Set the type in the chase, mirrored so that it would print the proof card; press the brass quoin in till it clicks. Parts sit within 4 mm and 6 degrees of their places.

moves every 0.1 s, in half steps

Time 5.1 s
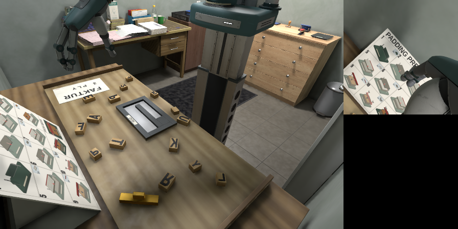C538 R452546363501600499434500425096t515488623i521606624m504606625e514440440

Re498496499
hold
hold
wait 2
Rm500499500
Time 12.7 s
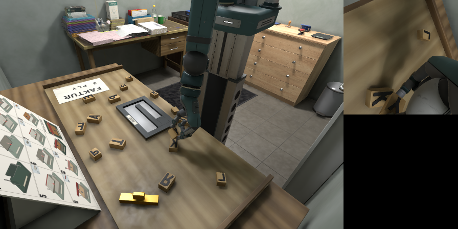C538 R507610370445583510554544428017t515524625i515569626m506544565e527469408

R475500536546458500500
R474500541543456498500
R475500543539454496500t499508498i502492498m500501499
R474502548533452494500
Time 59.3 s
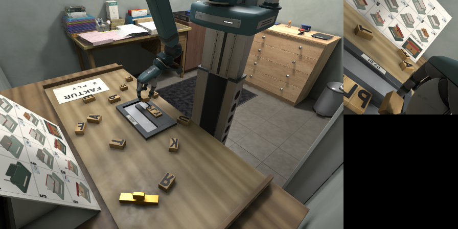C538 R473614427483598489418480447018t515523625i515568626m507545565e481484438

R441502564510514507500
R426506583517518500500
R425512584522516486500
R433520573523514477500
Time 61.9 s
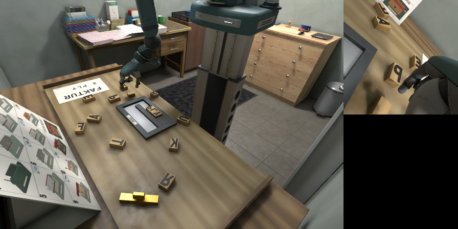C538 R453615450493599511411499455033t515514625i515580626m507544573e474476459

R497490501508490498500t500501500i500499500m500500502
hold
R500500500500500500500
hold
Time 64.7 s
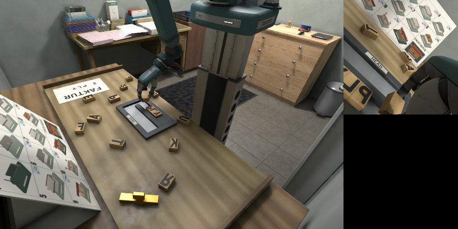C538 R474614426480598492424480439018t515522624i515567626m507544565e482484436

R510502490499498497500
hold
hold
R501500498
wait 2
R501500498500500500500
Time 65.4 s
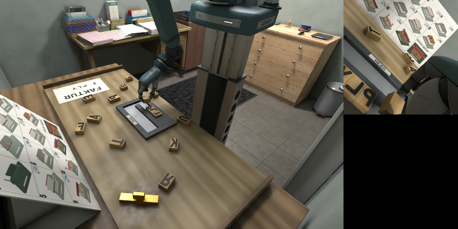C538 R475614425481598492424480438018t515522624i515567626m507544565e483484435

hold
hold
hold
R499512502
R499522502499502497500
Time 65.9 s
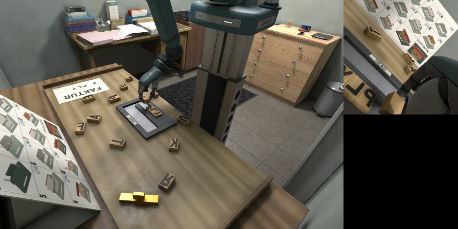C538 R475615425481598492424480438018t515522624i515567626m507544565e483485435

R500522500
R500518500
R505512503
R505504506
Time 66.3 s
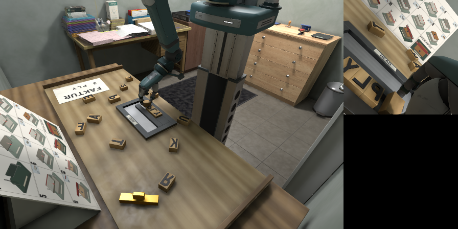C538 R475619425482598492423481439018t515522624i515567626m507544565e482489434

R502500504501500498500
R502502501503500495500
R498504499509500487500
R495506497514500480500
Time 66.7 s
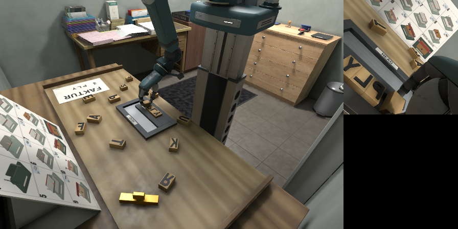C538 R475620425486599495422486439017t515524624i515568626m507544565e483487434

R495506497514500480500
R495506497510500485500
R500502493506500492500
R508500488501500496500
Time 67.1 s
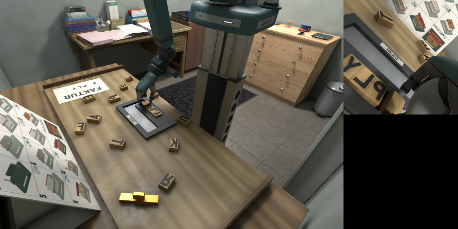C538 R475621424497600502422499438017t515524624i515568626m507544565e484481435

R509502487499500497500
R507504490498500499500
hold
R501506498
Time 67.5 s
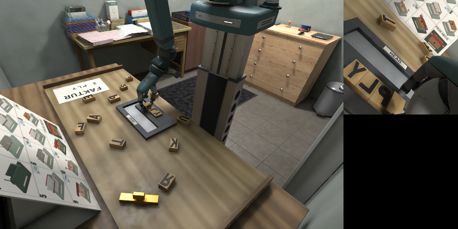C538 R476621423498600501422499438017t515523624i515568626m507544565e485481433

hold
R503506499501500498500
hold
hold
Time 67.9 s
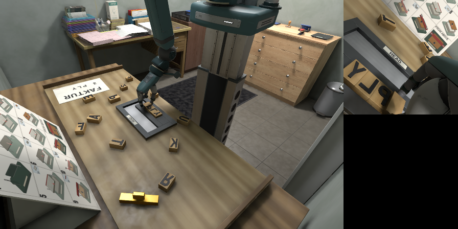C538 R476621423498600501422499438018t515523624i515567626m507544565e485481433

R503490499
R502472501500500500500
R498464503495500507500
R499470509491500516500
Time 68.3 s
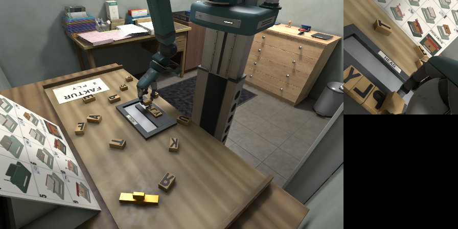C538 R476615423495600499422495438018t515523624i515567626m507544565e486477434

R497484512488500521500
R494496513487500523500
R496500509491500516500
hold
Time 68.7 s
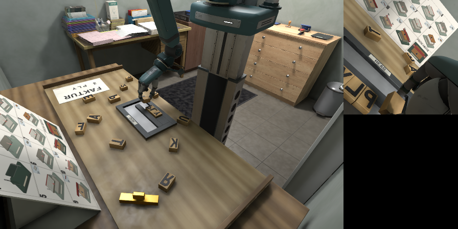C538 R475614425482598492423481439018t515523624i515567626m507544565e484483435

hold
hold
R483500518499506504500
R463498540500512507500
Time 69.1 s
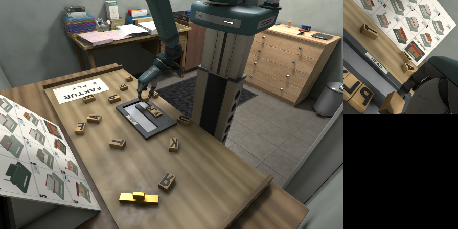C538 R473614427480598492422479441018t515523624i515567626m507544565e482484436

R439500567504520505500
R423506588509526497500
R420512588517526482500
R428518577519520472500
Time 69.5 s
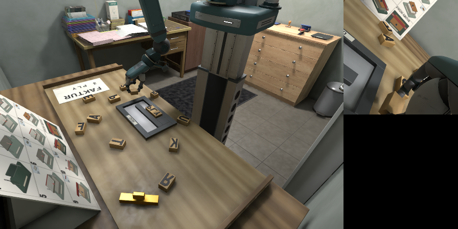C538 R457616444486599504412490454018t515523624i515567626m507544565e475481452

R456530550513512477500
R480538525506506487500
R494534508
R498522503
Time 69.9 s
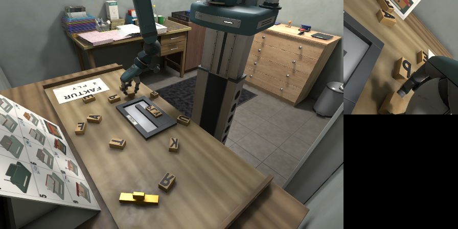C538 R453623449495600509409499458018t515523624i515567626m507544565e472482458

R501510503
hold
R500500500
hold
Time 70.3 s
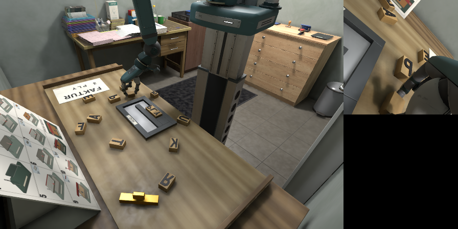C538 R453624450495599509409499458018t515523624i515567626m507544565e472484458

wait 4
R499500502
hold
hold
hold
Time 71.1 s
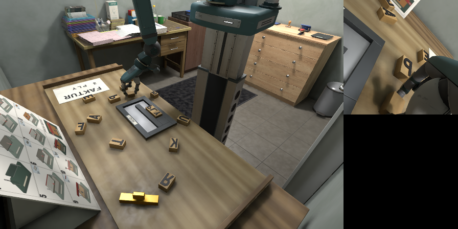C538 R453624450495599509409499458018t515523624i515567626m507544565e472484458

R500498500t501504500i501495499
Rt500501500i500499500
R500496500t500498500i500502500
Rt500496500i500505500
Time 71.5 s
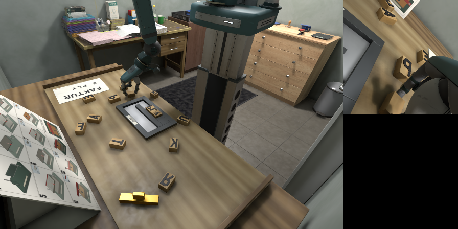C538 R453623450495599509409499458020t516521625i515569626m507544565e472483458

R500494500t500490499i500513499m500500502
R500490500t500491500m500500506
R500476500t500496500i500507500
R500464500i500501500m499500506
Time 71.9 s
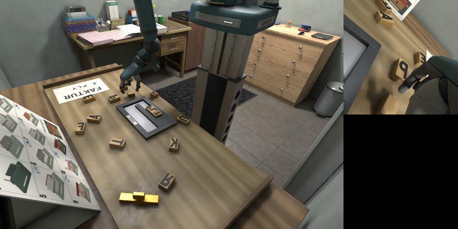C538 R453620450495599509409499458034t515513624i515580626m507544570e473480458

R499464504501500498500m499500504
R497472508501502498500
R497484508
Rm500500501
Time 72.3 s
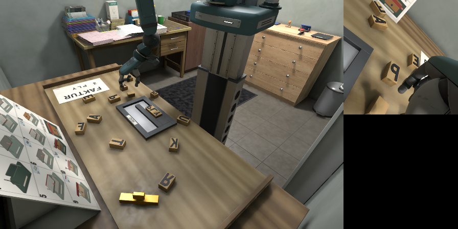C538 R453614451496599509409500458032t515514624i515580625m506543574e474474460

hold
hold
R502520497500498500500t500505500i500495500
R505538493
R503542495500498500500i500495500
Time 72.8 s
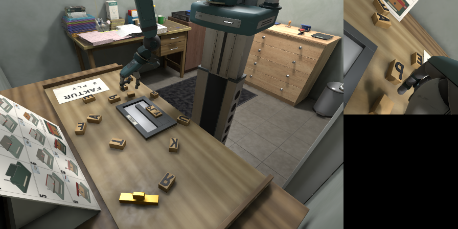C538 R453617451496599509409500458029t516516624i515577626m506543574e473478459

R502536497t499504500i500494500
R501522498t499504500i500494500
Rt500504500i500494500
R500500500t500504500i500494500
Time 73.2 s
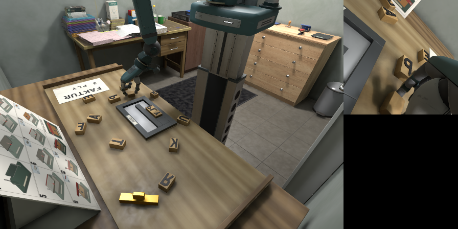C538 R454624450496599509410500457021t515521625i515571626m506543574e472483458

Rt500504500i500494500
Rt500501499i500498499
Rt501505499i501494498m500500498
Rt501507498i501493498m500500497
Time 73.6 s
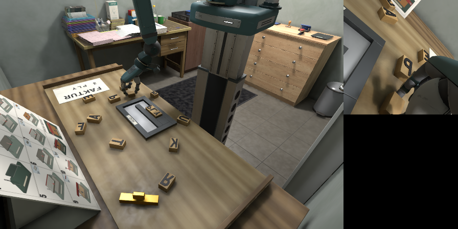C538 R454624450495599509410500457019t515522624i515568625m506543574e472483458

hold
Rm500500497
R500496500m500500497
R501474498t500506499m500500497
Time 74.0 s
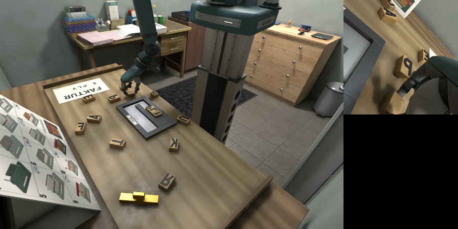C538 R454623450495599509410500457018t515523624i515568625m506544570e472483458

R508450491498498506500
R535450463490490522500m500500497
R562464434482482534500
R580484412482474526500
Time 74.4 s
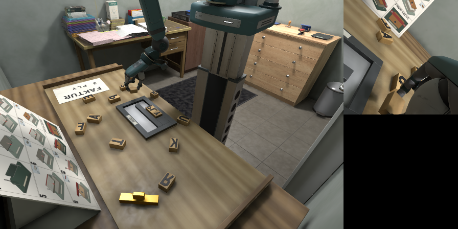C538 R460614442481598502414484452018t515523624i515568625m506544567e475480451

R585498408485472511500m500501498
R569506424494476498500
R549508446498484492500
R525506471500492493500
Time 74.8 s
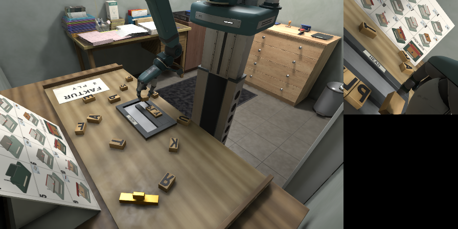C538 R474614426480598493423479439018t515523624i515568625m506545565e482484436

R510502490
hold
hold
R501512496
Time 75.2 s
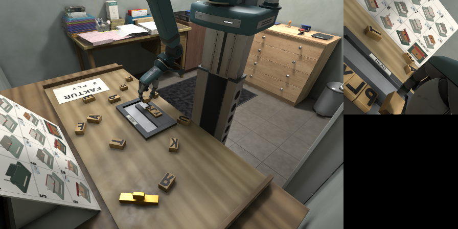C538 R475614425481598493424481438018t515523624i515568625m506545565e483484435

R499522494499498502500
R499524497
R500518500500500500500
R505510503
